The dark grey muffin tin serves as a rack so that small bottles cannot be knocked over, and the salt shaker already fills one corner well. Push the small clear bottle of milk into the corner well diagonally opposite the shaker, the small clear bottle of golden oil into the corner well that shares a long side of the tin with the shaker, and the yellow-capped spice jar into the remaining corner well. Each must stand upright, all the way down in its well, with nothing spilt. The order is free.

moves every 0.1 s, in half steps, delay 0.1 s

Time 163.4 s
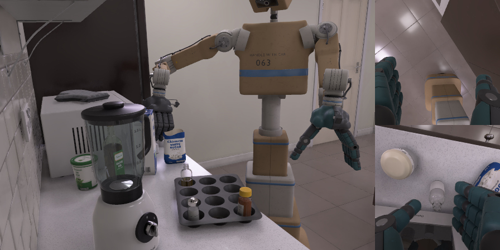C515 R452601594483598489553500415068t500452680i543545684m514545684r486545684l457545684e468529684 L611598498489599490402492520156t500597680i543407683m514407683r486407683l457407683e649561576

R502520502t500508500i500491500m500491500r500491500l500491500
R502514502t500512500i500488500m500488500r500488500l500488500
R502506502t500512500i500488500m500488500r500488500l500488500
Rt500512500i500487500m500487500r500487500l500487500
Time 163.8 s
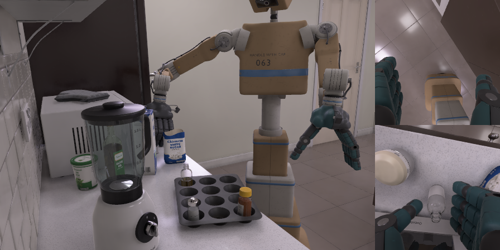C515 R452607594482598489553500415057t500456680i543539684m514539684r486539684l457539684e471536684 L611598498489599490402491520156t500597680i543407683m514407683r486407683l457407683e649561576

Rt500512500i500488500m500488500r500488500l500488500
Rt500511500i500494500m500494500r500494500l500494500
Rt500505500i500495500m500495500r500495500l500495500
Rt500508497i500497498m500496498r500496498l500497498
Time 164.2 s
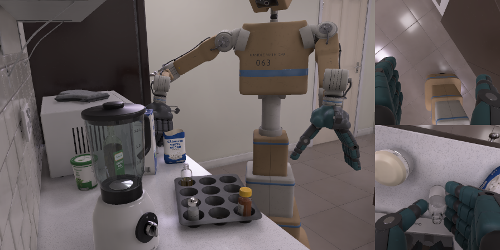C515 R452607594482598489553500415033t500467681i543526684m514526684r486526684l457526684e471537684 L611598498489599490402492520156t500597680i543407683m514407683r486407683l457407683e649561576

Rt500517493i500492497m500492497r500492497l500492497
Rt500523491i500490496m500490496r500490496l500490496
R503492504
R503482504t500524491i500490497m500489497r500489497l500490497
